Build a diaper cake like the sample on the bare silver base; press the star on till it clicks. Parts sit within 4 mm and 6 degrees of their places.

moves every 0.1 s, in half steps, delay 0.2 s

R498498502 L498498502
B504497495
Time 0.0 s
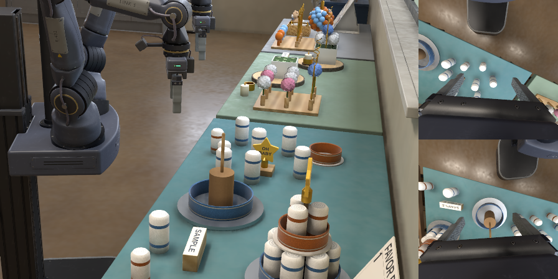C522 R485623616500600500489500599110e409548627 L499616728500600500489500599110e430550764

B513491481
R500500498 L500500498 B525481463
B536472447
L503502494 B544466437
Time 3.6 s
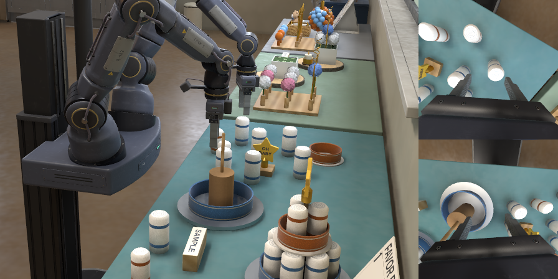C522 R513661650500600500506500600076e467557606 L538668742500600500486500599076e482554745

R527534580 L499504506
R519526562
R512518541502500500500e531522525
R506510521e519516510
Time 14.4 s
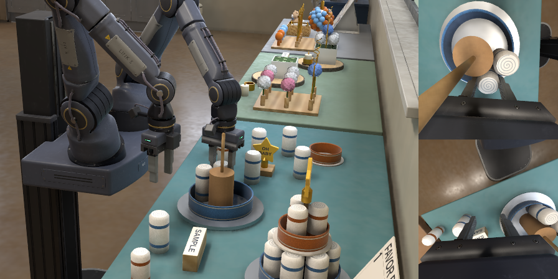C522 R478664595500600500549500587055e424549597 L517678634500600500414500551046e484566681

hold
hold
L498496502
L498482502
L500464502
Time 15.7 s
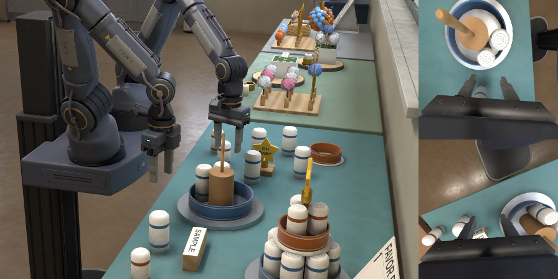C522 R478664595500600500549500587055e424549597 L524664650500600499420500560069e484557699

L542498608500532500500
L544498610500532500500
L542500608500532500500
L542500608502530500500
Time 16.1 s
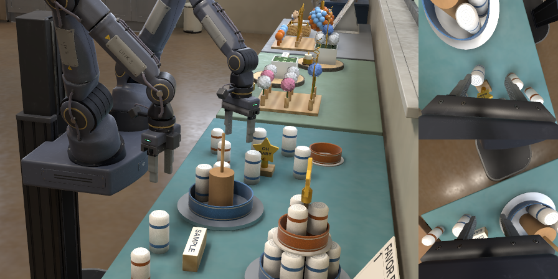C522 R478664595500600500549500587055e424549597 L531663669500600500433500574076e486555710

L542498608500530500500
L542498608500532498500
L542502606500530498500
L539508600502526500500
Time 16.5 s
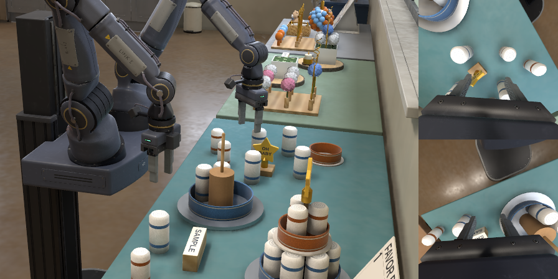C522 R478664595500600500549500587055e424549597 L541663692499600500451500587076e489555724

L533518583502516500500
L523526560500510500500
L511524531
R498500500 L503518514
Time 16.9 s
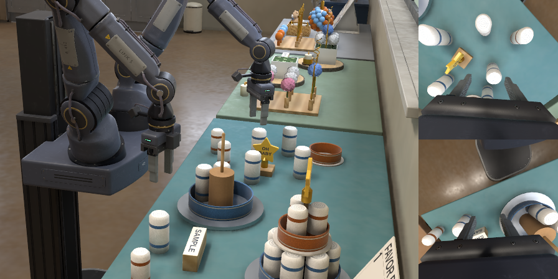C522 R478664595500600500549500587055e424549597 L549665712500600500467500595076e492557733

L500510504
hold
hold
hold
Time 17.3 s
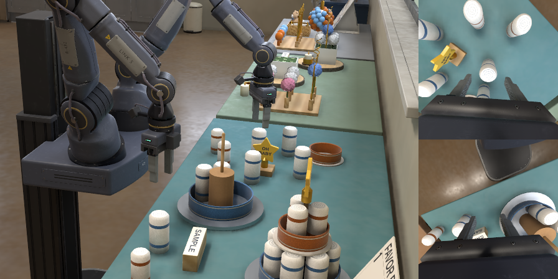C522 R478664595500600500549500587055e424549597 L550670716500600500469500595076e494559734

hold
hold
L496498498
L496498496
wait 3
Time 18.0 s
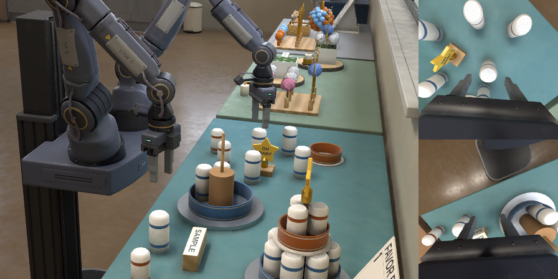C522 R478665595500600500549501587055e424549597 L550669716500600500469500595076e494559734

L500516500
L498532500502500498500
L498548502
L498550500500500500464
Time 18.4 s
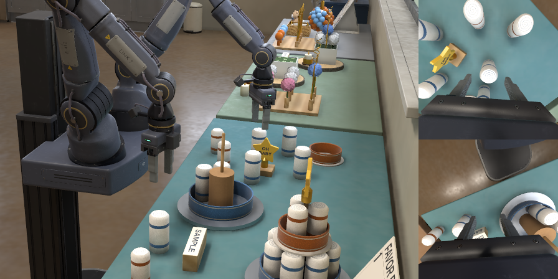C522 R478665595500600500549501587055e424549597 L550673716500600500469500595076e496560733

L498542502
L498524500
L498510500
hold
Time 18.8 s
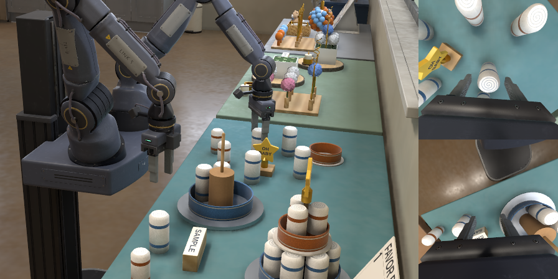C522 R478665595500600500549501587055e424549597 L550681716500600500469500595076e500563732

hold
hold
L498492500
L498484500
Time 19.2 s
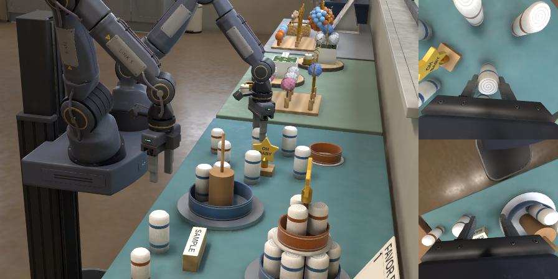C522 R478664595500600500549500587055e424549597 L550682716500600500469500595046e501564731

L498466500
L498450498
L497424490500502500500
L494406481
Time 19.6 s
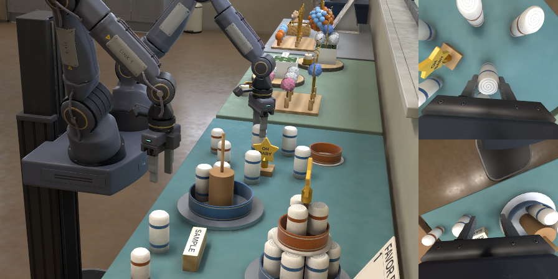C522 R478665595500600500549501587055e424549597 L550677716500600500469500595046e499562732

L490398463500504500500
L484404443500506500500
L479422422500506500500
L476440408500506500500
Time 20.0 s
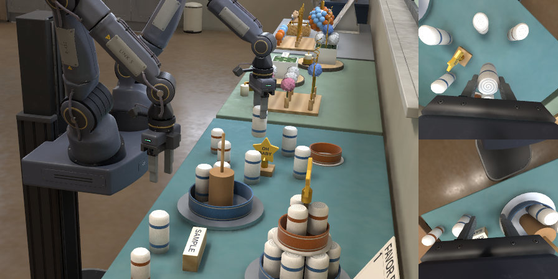C522 R478664595500600500549501587055e424549597 L549659710500600500471500596046e490556734

L473458398500506500500
L470470391500506500500
L470480389500506500500
L472486390500508500500
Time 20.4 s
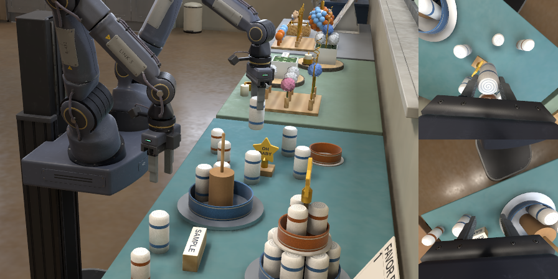C522 R478665595500600500549501587055e424549596 L544647691500600500475500597046e485553729

L472490390498508500500
L470494387498506500500
L470498391500506500500
L470498389500506500500
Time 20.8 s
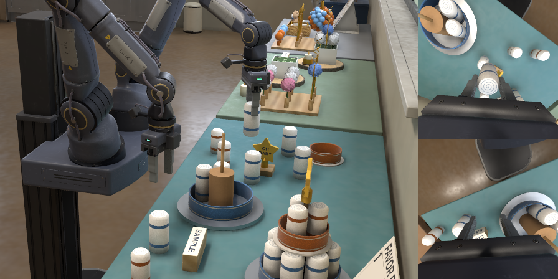C522 R478665595500600500549501587055e424549596 L539644667500600500480500598046e486554718

L470500387498506500500
L470504391498506500500
L476512404
L479518418
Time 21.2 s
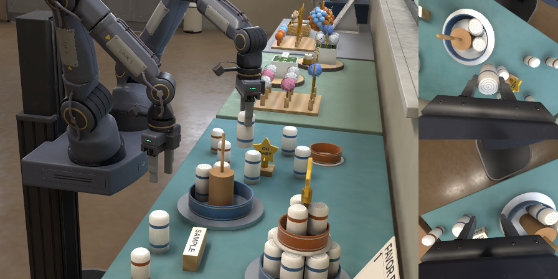C522 R478665595500600500549500587055e424549597 L533644644500600501484499599046e488557704

L484522447
L491520475
L497514494
L498510500
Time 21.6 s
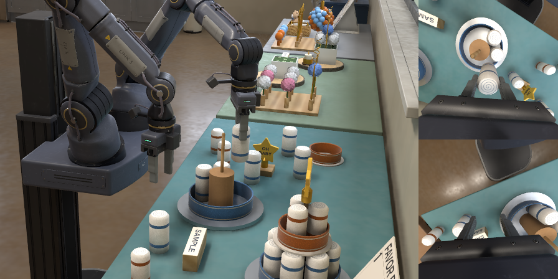C522 R478665595500600500549500587055e424549597 L529649629500600501486499599046e489563691

hold
hold
hold
hold
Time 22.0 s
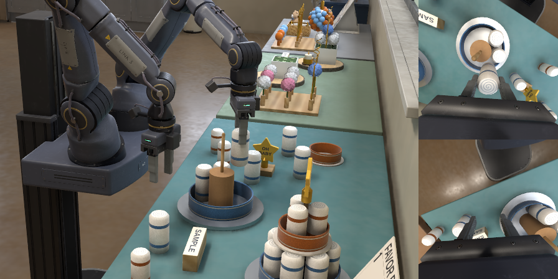C522 R478665595500600500549500587055e424549597 L529650628500600500486500599046e489564690

hold
L498498504
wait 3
L498510504
L496522504
L496536504
L498546502e515514492
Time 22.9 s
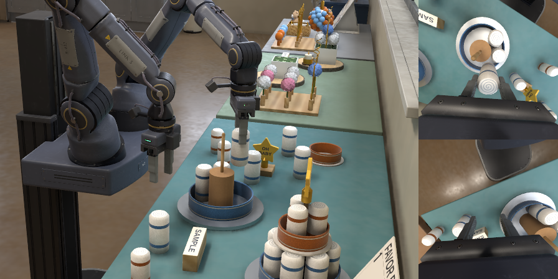C522 R478665595500600500549500587055e424549597 L529652629500600500486500599046e490564690

L498560502e519520488
L498572502
L500574504500502498500
L498570504
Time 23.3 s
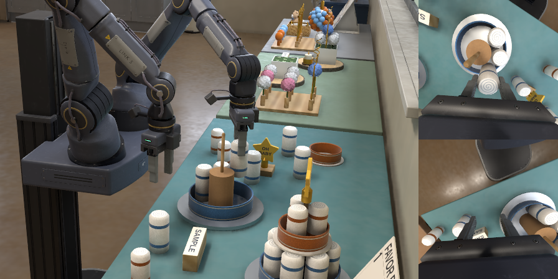C522 R478665595500600500549500587055e424549596 L529661629500600500486500599046e492567688

L498554502
L498536502
L498520502
L498510502500500500510
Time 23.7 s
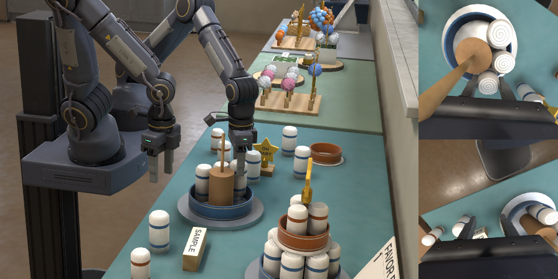C522 R478665595500600500549500587055e424549596 L529675629500600500486500599046e495572684

L498504502500500500509
hold
hold
hold
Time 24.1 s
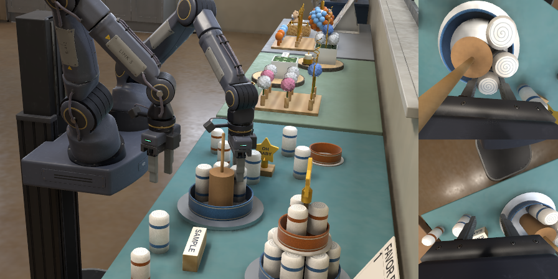C522 R478665595500600500549500587055e424549596 L529678629500600500486500599046e496573683

hold
L500494502
L500482502
L498466502
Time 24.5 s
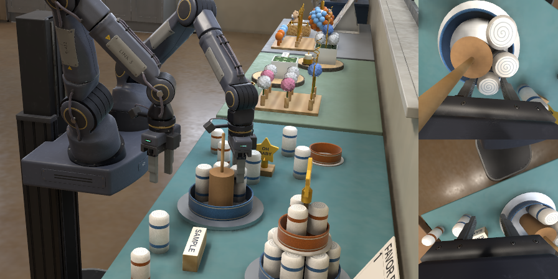C522 R478665595500600500549500587055e424549596 L529679629500600500486500599055e496573683

L498450504
L503442510
L513450531
L526462556500502500521
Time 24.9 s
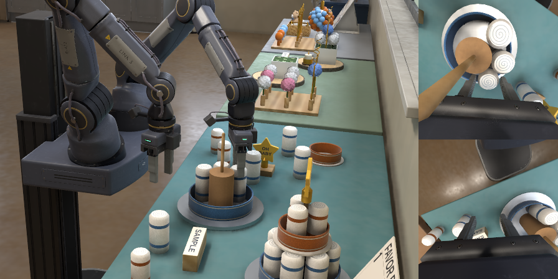C522 R478665595500600500549500587055e424549596 L529673629501600500486500599055e494571685

L539478578500506500500
L546488592500510500500
L549496597500510500500
L549498599500512500500
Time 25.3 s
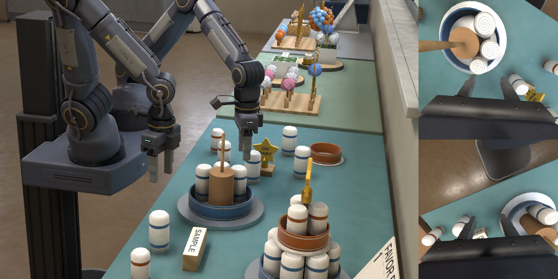C522 R478665595500600500549500587055e424549596 L534665639501600500488500599063e495566694

L547498600500512500500
L549498599500512500500
L551500599500512500500
L549502595500512500500
